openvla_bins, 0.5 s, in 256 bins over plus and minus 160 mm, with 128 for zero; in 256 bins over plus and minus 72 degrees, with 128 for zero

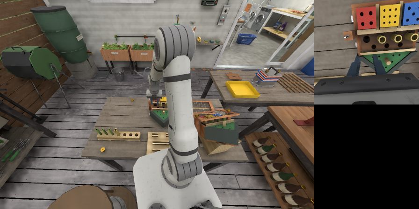R -19 -14 828, 0 64 76, 100 2 -2, 33. Base. Head -17 50. Camera 789, 0 -65 -76

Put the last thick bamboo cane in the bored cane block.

50 177 94 128 128 128 76 128 128 128 128 128
